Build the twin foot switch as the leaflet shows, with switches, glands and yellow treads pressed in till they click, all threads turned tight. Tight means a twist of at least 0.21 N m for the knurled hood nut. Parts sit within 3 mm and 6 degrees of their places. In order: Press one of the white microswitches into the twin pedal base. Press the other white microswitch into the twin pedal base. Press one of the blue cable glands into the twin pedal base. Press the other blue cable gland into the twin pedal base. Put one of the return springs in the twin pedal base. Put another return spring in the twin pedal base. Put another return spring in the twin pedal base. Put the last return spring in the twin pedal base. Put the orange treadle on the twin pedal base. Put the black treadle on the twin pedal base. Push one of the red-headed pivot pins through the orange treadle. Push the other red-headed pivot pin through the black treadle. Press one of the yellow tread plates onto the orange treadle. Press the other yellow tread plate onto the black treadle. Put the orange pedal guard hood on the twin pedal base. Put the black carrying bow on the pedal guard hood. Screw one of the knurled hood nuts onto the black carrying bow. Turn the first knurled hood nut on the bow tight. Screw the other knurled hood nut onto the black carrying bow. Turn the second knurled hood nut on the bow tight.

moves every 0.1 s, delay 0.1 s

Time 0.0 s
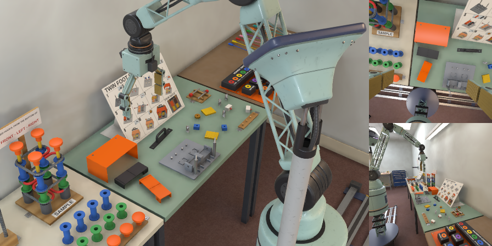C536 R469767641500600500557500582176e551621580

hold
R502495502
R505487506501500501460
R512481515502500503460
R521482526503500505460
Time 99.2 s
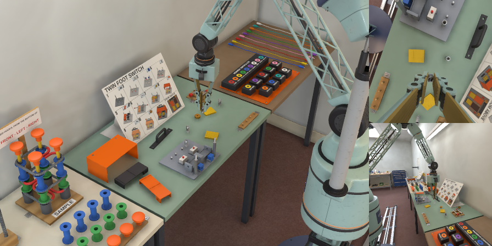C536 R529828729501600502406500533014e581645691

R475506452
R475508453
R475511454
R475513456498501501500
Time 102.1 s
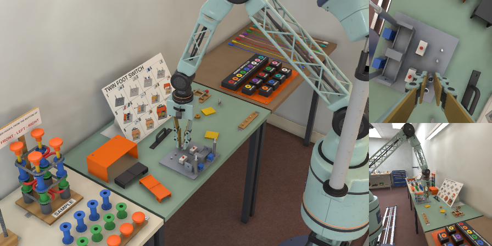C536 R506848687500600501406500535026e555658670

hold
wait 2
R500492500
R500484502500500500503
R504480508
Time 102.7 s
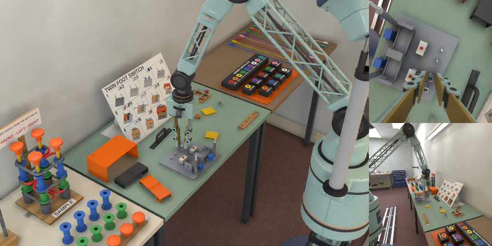C536 R506846687500600501406500535026e556657670

R508482516
R514485527
R518486537
R522489543
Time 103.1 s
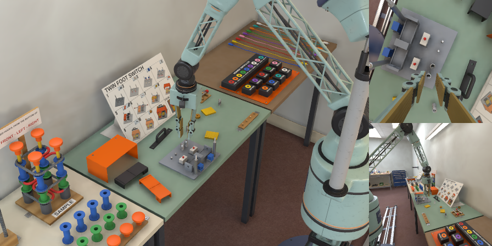C536 R512838698499600500406499535029e565650676

R523492545
R524494546
R523495547
R523496547501500499500
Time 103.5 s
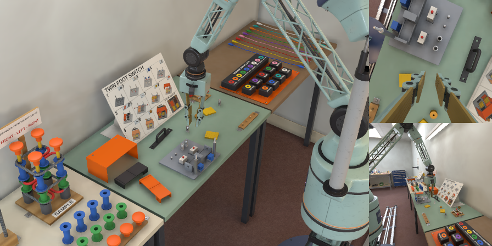C536 R520835715499600499406499535029e572649685

R523498547
R524500547
R524500547
R524501547
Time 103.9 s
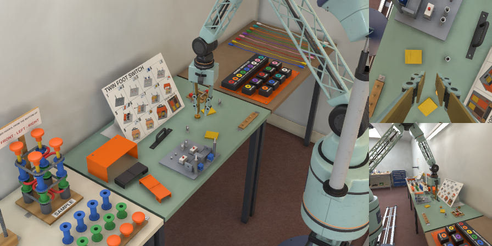C536 R532834738499600499406500535029e581650700

R524502547
R524503547
R523504547
R523506546
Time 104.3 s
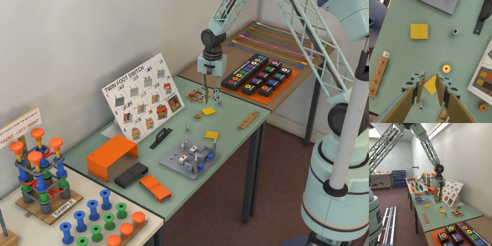C536 R542835758499600499406500535029e588652712

R523507545
R521508540
R517510535
R513512527
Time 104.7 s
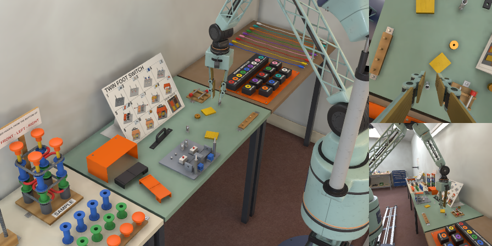C536 R550838773499600499406500535029e592656721

R510512521502499499500
R506511512
R503509506
R501504502
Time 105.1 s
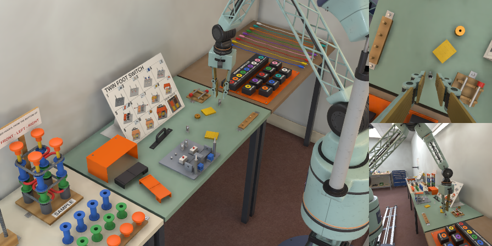C536 R554843781500600499406500534029e594661729

hold
hold
hold
R500502500500498500500
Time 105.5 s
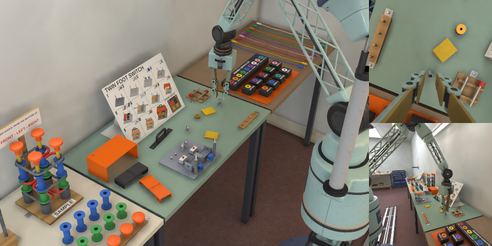C536 R554843782500600500406500534029e593661729

R500504500500495500500
R500506500500491500500
R500507500500489500500
R500508500500489500500
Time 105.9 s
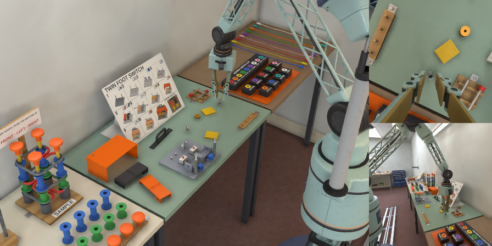C536 R554846782500600500403500523029e593663730

R500509500500489500500
R500508500500490500500
R500507500500491500500
R500506500500493500500
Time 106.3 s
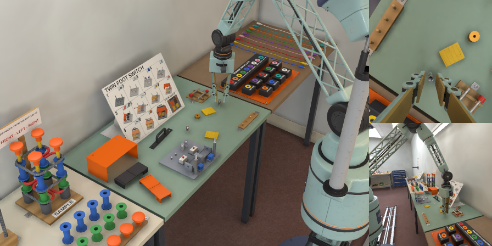C536 R554849782500600500400500508029e591665731

R500505500500494500500
R500504500500496501500
R500503500500498501500
R500501500500499500500
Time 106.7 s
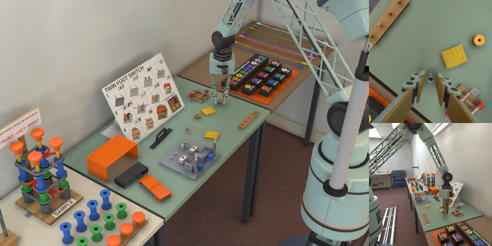C536 R554851782500600500400500501029e591666732

hold
R500500500
R500500500500500500483
hold
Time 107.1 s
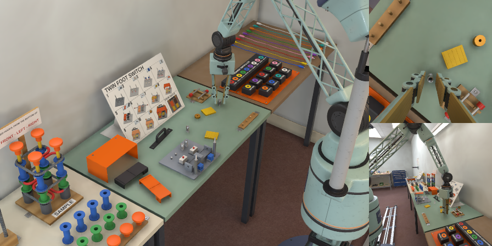C536 R554851782500600500400500501029e591666732

R500500500
hold
hold
hold
R499492497500500500496
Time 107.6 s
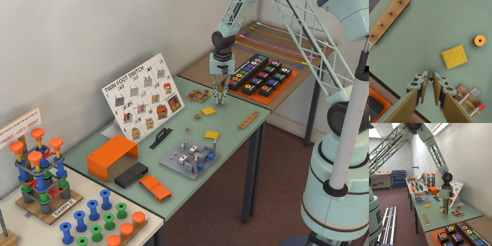C536 R554851782500600500400500501015e591666732

R496483492
R490476481500501500500
R484476471
R480479462
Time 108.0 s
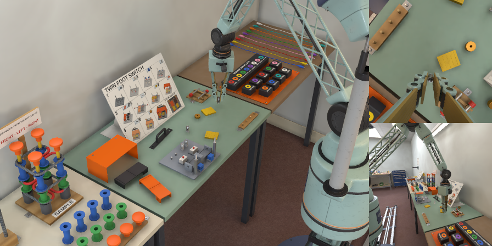C536 R551844776499600501400499502015e592661727

R477482457499501499500
R476487454
R476489454498501500500
R476492454
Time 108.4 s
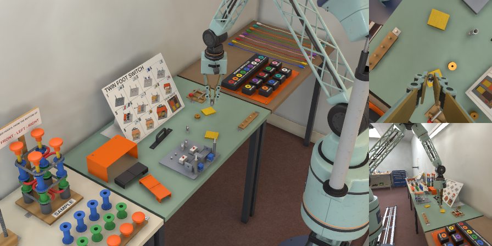C536 R541837758501600501400501503015e587653713

R475493454498501501500
R475494453
R475495453498501500500
R475496453
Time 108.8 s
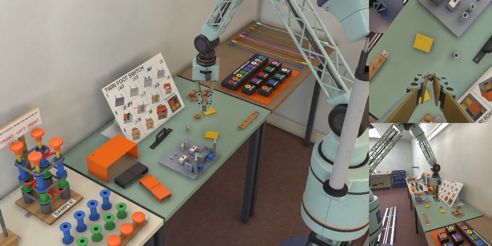C536 R530833735500600501400500505015e579649697

R475497453499501501500
R475498453499502501500
R475499453
R474501453
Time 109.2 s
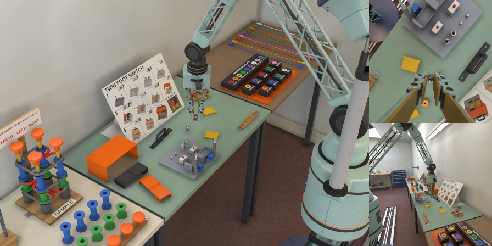C536 R519832715500600502400500507015e573647684

R475502453498501501500
R475504453
R475505454498501501500
R476506456
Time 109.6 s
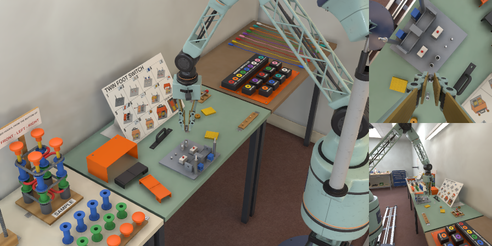C536 R509833695500600502400500508015e566648671

R478508460498501501500
R481510466498501501500
R485512473
R490515482
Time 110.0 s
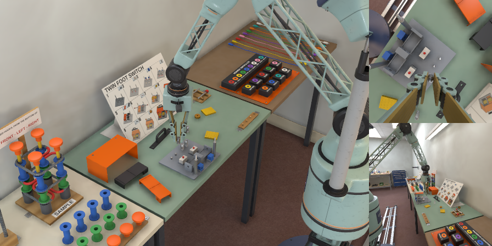C536 R501837680501600501400501509015e559652663

R494517491
R497515497
R500511500
R500506501
